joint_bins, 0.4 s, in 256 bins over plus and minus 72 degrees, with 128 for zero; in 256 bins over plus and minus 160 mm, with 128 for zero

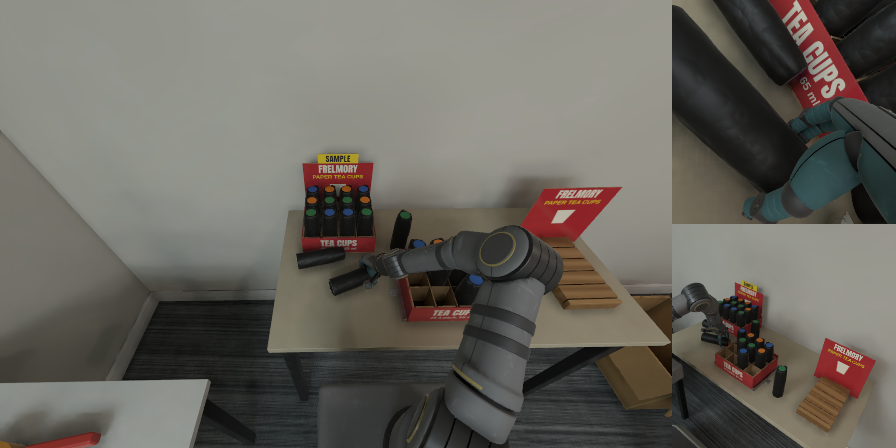R joints 36 56 38 109 41 -12 -85, 525 40 787, 0 -2 -100, 92 38 0, 58, tips 13 4 105, 17 74 106, 3 74 106. Torso joints 567. Base. Camera 21 157 1541, 70 -1 -71, -2 -100 0

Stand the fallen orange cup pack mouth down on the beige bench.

128 128 128 128 128 128 128 147 128 132 128 128 124 128 128 123 128 128 128 128 128
